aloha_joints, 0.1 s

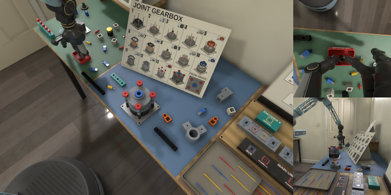R joints -10 45 3 105 8 27 -74, 698 164 37, 2 10 -99, 18 98 10, 16, tips 0 -21 175, 30 95 176, 0 18 177, -30 106 171. Torso joints 536. Camera 333 -525 746, 41 31 -86, 58 -81 -2
[-0.177, 0.793, 0.045, 1.840, 0.135, 0.476, -1.299, 0.10, 0.000, -0.021, 0.175, 0.030, 0.095, 0.176, 0.000, 0.018, 0.177, -0.030, 0.106, 0.171, 0.536]

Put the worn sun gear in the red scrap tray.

[-0.176, 0.793, 0.045, 1.841, 0.135, 0.475, -1.299, 0.01, 0.000, -0.013, 0.172, 0.030, 0.095, 0.177, 0.000, 0.009, 0.174, -0.030, 0.106, 0.172, 0.536]
